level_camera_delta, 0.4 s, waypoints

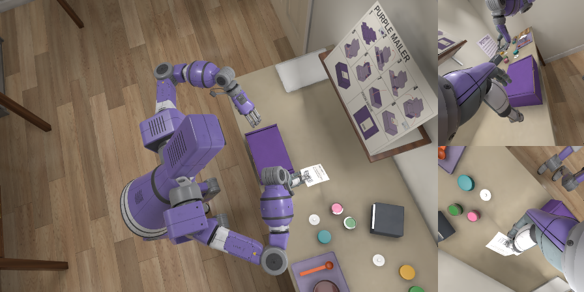R 129 1424 366, 84 43 33, -40 90 -16, 0, tips 15 42 124, 22 52 125, 4 53 125, -13 48 122. L -99 1454 658, 13 98 -16, -61 21 77, 80, tips 15 1 124, 21 -94 125, 4 -94 125, -13 -94 121. Base. Camera 1599, -15 93 34, 99 15 0

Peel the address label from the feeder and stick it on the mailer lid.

R495497498500500499500t501512496i499492497m500496498r500501500 L496497498500500499501t500500500i500500500m500500500 B414481498
